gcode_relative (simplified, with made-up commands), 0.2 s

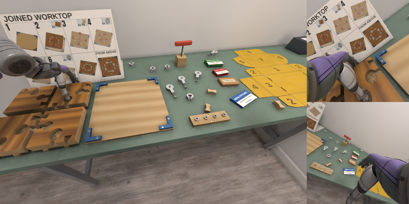R 277 -417 284, 0 0 -100, 99 -17 0, 96, tips 15 -12 123, 21 106 124, 4 106 125, -13 107 122. L 612 251 47, 0 0 -100, -100 2 0, 95, tips 15 8 124, 24 -102 125, 6 -102 125, -10 -40 66. Base. Head -11 49. Camera 185 -15 378, 65 -13 -75, -19 -98 0

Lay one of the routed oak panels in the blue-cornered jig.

T2 G91 G1 X0.0 Y-0.2 Z-3.9 A0.0 B0.0 C0.0 S94.7
